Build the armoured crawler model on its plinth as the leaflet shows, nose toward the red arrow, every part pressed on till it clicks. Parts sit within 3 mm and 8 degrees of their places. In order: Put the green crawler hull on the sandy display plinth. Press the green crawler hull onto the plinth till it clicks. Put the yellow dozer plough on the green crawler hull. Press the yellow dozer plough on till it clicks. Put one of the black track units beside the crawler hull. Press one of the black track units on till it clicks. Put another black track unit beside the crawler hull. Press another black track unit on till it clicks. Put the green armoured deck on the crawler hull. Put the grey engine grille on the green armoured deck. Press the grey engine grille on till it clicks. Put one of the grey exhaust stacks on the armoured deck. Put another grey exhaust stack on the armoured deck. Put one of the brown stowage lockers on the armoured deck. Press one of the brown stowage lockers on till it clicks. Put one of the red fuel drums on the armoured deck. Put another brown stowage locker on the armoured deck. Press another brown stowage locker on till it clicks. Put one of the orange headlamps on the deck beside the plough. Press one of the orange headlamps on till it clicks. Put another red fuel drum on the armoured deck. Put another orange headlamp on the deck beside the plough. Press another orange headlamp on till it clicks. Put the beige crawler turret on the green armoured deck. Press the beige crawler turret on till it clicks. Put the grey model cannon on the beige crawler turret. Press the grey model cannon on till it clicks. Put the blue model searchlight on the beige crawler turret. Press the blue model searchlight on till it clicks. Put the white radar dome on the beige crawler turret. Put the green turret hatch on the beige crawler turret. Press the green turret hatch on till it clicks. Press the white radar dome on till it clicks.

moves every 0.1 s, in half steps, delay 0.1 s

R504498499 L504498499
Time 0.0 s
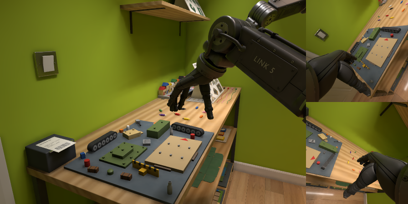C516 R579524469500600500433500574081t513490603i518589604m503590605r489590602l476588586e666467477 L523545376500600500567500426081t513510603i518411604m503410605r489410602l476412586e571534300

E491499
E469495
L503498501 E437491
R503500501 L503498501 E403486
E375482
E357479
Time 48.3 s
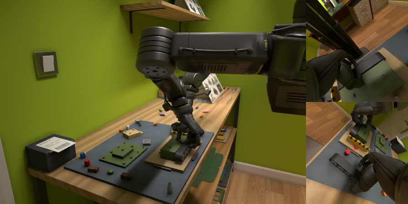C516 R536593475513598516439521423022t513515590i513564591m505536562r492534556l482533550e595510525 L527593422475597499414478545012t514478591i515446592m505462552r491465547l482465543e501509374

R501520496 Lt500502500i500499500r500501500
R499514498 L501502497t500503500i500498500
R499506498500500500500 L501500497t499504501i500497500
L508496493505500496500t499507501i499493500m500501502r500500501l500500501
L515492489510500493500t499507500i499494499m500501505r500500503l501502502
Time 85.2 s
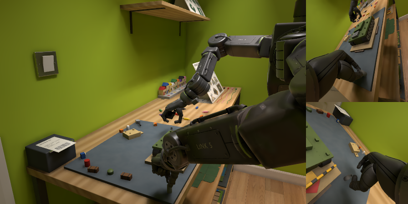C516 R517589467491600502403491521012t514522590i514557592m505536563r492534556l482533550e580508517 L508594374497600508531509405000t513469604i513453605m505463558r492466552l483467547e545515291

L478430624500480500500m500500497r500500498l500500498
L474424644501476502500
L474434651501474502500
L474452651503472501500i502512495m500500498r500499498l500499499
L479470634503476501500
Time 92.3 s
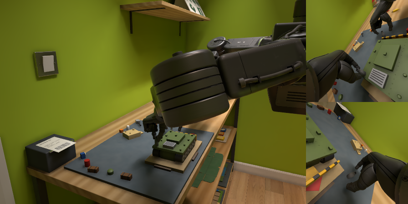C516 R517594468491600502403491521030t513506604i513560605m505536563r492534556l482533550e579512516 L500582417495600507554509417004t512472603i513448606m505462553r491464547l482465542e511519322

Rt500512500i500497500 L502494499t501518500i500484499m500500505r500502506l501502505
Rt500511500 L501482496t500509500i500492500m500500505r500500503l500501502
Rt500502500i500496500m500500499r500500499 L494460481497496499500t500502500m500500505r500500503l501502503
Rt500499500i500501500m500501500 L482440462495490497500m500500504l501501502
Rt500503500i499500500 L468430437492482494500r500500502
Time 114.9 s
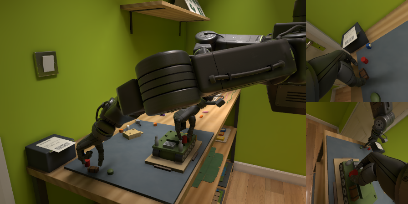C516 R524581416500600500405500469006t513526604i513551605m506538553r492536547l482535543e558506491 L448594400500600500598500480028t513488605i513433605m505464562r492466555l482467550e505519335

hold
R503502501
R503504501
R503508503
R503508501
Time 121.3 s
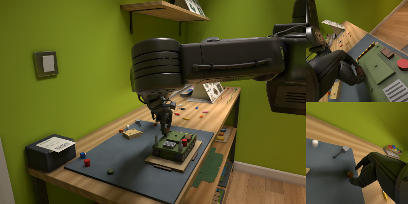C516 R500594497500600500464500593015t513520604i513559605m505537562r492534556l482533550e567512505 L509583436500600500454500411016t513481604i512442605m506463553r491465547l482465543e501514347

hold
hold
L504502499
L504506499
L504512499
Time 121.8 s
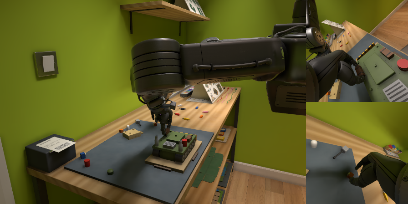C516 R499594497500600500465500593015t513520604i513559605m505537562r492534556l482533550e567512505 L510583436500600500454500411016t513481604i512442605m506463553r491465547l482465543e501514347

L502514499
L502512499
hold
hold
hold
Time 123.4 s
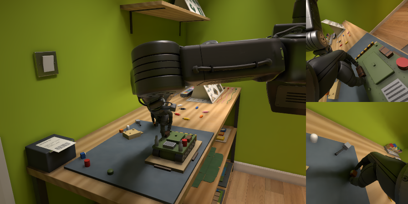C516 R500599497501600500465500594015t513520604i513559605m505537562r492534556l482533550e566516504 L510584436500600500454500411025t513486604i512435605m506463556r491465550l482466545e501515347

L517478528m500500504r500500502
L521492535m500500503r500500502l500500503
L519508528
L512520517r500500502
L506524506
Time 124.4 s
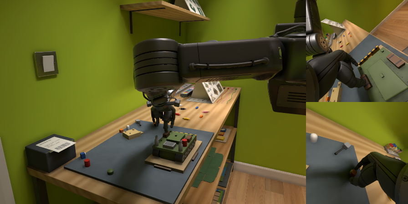C516 R500599497501600500465500594015t513520604i513559605m505537562r492534556l482533550e566516504 L513583442499600499455499411027t513488604i512434605m506463562r491466555l482467550e501514353

L501518497t499497501
Lt499497501
hold
Lt499497501
hold
R498500501
Lt498496501
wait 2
Rt500502500i500497500 L501504497
Rt500504500i500495500 L501492497
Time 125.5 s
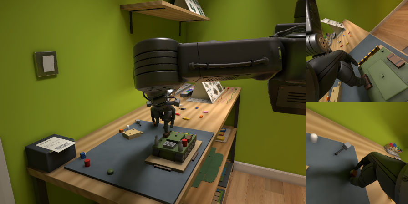C516 R500599497501600500465500594015t513520604i513559605m505537562r492534556l482533550e566516504 L513583442499600498455498411026t513488605i512434605m506463562r491466555l482467550e500514353

Rt500504500i500495500 L502490499
Rt500504500i500495500 L502490499t498497499
Rt500503500i500495500 L504490499t500501499
Rt500503500i500494500 L503492497t501502499
Rt500503500i501494500 L489488493502494499500t501503500
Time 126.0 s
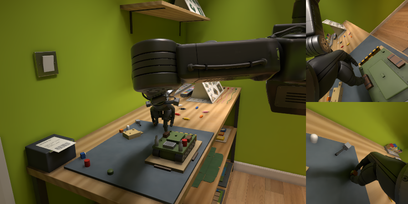C516 R499599497501600500465500594006t513526604i513551606m505537562r492534556l482533550e566516504 L513582442500600500455500411023t511485605i512434605m506463562r491466555l482467550e501514352

Rt499500500i501497499 L470486484500486500500e502490480
Rt500506498i501493497m500500499r500500499 L436486470500474500500e505488463
R502498499500498500500t501513496i502488495m500500497r500500497l501500498 L408490455500462500500e508488451
R506488494501488502500t502518494i502485494 L384492444500452500500e510492445
R510474484501474502500m500500497 L374496439500446500500e509496449
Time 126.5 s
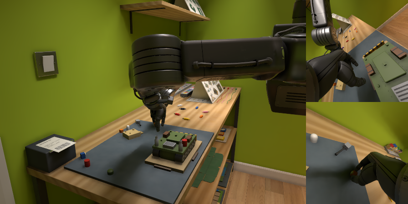C516 R499599497501600500465500594003t512526604i514548605m505537560r492534554l482533549e566516504 L502580437500600500469500405026t512487605i512434605m506463562r491466555l482467550e501512347

R520454471500448500500m500500497r500500498l500500498e526454530 L367498437501444502500e509498455
R527434458500424500500i503485494r500500498e540436540 L367500437499442503500e508498464
R534424447497406499500m500500497r500500498l500500498e555432550 L365498437499442503500e507498475
R536424442497396499500e570450558 L365500437499442503500e502500485
R538440440498392501500t503515495m500500498r500500498l501501498 L365512437501444502500e501506496
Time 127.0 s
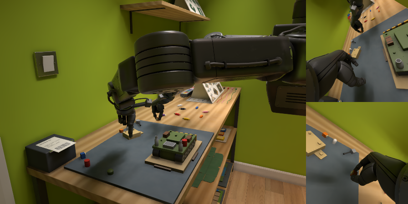C516 R503589490500600501428500570003t512527604i515548605m506537556r492534551l482533546e572507510 L475580424500600500508500400026t512487605i512434605m506463562r491466555l482467550e504512338

R537458438498390501500m500500498r500500498 L365530437501444502500
R537476438500388500500e553490536 L368550439500444500500
R537488438500388500500m500501498r500501498l500500498e542494527 L375564441499446503500
R537496438498388501500e531500520 L399560452499456503500
R537500438498388501500e518502511 L429546466499468503500
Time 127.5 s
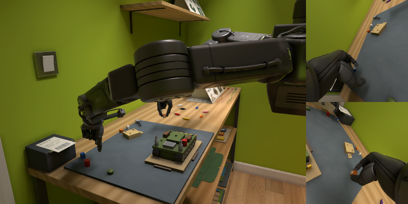C516 R510582478501600501400501500003t513527604i515548605m506538553r492534548l483534543e584502519 L448587412501600500545500411026t512487605i512434605m506463562r491466555l482467550e503515339

R535500439498388501500e511512509 L461528481
R535498439498388501500t503515495r499501499l500501500e507528508
R533496439496390501500
R535498437496388501500 L502500499
R535498437496388501500
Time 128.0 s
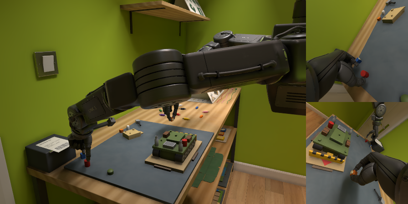C516 R517582466501600502428502431003t513527604i515548605m506538553r491535547l482535543e587504521 L440592409500600500554500416026t512487605i512434605m506463562r491466555l482467550e503519342

R536498434496388499500
R537498436496388499500e455556470
R537498436496388499500e443542459
R537498436497388499500t504516495r500501500e433532448
R537498436498388501500e429516440
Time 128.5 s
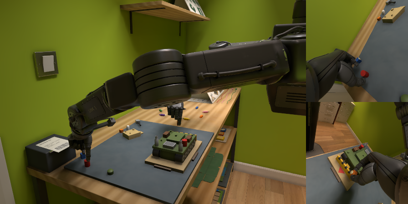C516 R524582453500600501497501400003t513527604i515548605m506538553r491535547l482535543e581516518 L440592409500600500554500416026t512487605i512434605m506463562r491466555l482467550e503519342

R537498438498388501500e427506433
R537498438498390501500e421484422
R536498441500392500500e420464412
R533500444500398500500e425458408
R528504456502418499500e440464416
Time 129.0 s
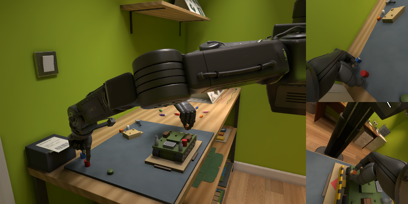C516 R531582440500600500568500427003t516527604i515548605m506538553r491536547l482535543e566515504 L440592409500600500554500416026t512487605i512434605m506463562r491466555l482467550e503519342

R520506469500440500500e459476437
R514504483500466500500e475490460
Rt500515494
hold
hold
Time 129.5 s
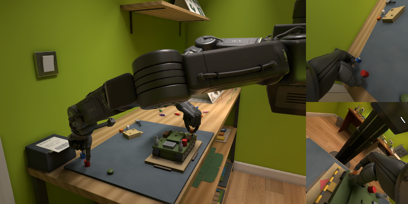C516 R534583435500600500589500454003t515527604i515548605m506538553r491536547l482535543e558510493 L440592409500600500554500416026t512487605i512434605m506463562r491466555l482467550e503519342

hold
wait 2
R504500501
R507500502
L504496501
hold
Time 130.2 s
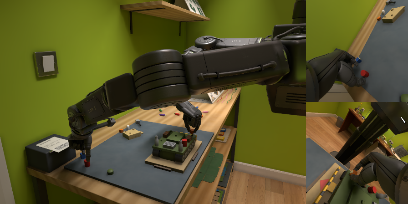C516 R534583435500600500589500454003t515527604i515548605m506538553r491536547l482535543e558510493 L440592408500600500554500416026t512487605i512434605m506463562r491466555l482467550e503519342

hold
L504498501
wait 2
R503502501
R503506501
R503512501500498500500
R503514501
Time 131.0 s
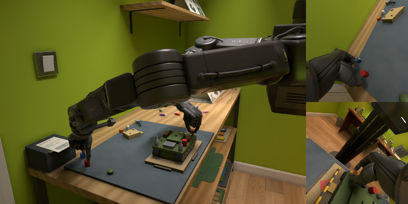C516 R534583435500600500589500454003t515527604i515548605m506538553r491536547l482535543e558511493 L441592408500600500554500416026t512487605i512434605m506463562r491466555l482467550e503519342

hold
R503506501
hold
hold
hold
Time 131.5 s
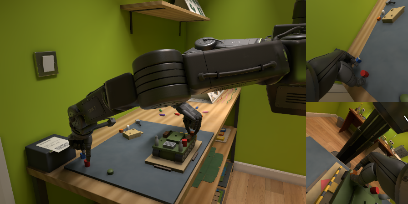C516 R534585435500600500589500455003t515528604i515549605m506538553r491536547l482535543e558512492 L441592408500600500554500416026t512487605i512434605m506463562r491466555l482467550e503519342

Rt502511497i501488496 L504510501t500496500i500503500
R503500501t501504499i500496499 L504522501t501497500i501502500
Rt500499500i500501500 L504530501t501492499i501508499m500500499r500500499l500500499
Rt500499500 L503528501t500497500i500503500m500500501r500501501l501500500
Rt500498500i500501500 L503518501t500494499i500505499m499500500r500501500
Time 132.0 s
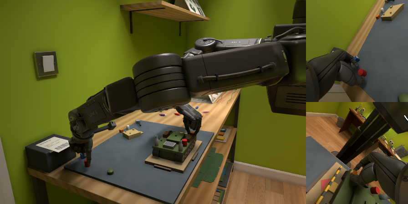C516 R534586435500600500589500455005t515526604i515550606m506538553r491536547l482535543e558512492 L441596408500600500554500416018t513482604i513439605m506463562r491466555l482467549e503521343

Rt500498500i500502500 Lt500501500i500499500m500500501r500500501l500500501
R504490501t500496500i500504500
R504482499t500497500
R510476497t499499500i499504500m500499504r500498502l500500502
R515476495m500500505r500497503l500499503
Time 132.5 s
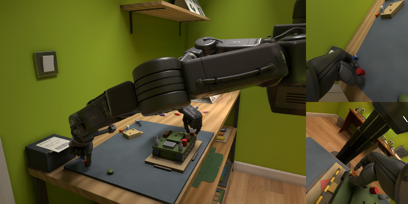C516 R534584435500600500589500455011t515522604i515554606m506538553r491536547l482535543e558512493 L441598409500600500554500416018t513482604i513439605m506463563r491466556l482467550e503523344

R521482493t498500500i498502499m500500505r500500504l501498505
R527490492500502500500m500500505r500500503l500499503
R521504493i499500500m500499504r500500502l500500503
R513516496m500499503r500500502l500500501
R506522498500500500500r500500502l500500501e496510493
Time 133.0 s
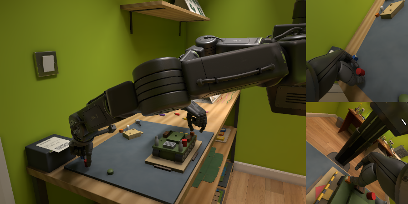C516 R538582434500600500589500454012t513522604i513557605m506537561r492534552l482534548e559510494 L441598408500600500554500416018t513482604i513439605m506463563r491466556l482467550e503523344

R504520501m500500501l500500501
R504518501r500500502
Rt499499501
R503516501
hold
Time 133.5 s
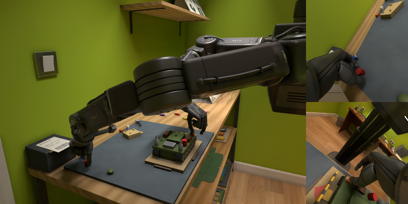C516 R538583433499600501589501454011t513522604i513556606m506536562r492534555l482534549e559510493 L441598408500600500554500416018t513482604i513439605m506463563r491466556l482467550e503523344

hold
Rt497496502
hold
Rt496495502 L501498502
Rt496494502
hold
Rt495493502
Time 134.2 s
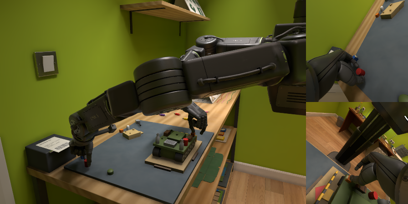C516 R538583433499600501589501454009t514525604i513556606m506536562r492534555l482534549e559510493 L441598409500600500554500416018t513482604i513439605m506463563r491466556l482467550e503523344

Rt495492501
hold
Rt494491501
R501508502t494491501 Lt500496500i500503500
R501496502
R500490500t494491501 Lt500496500
R502490499t495491501 Lt500496500i500503500
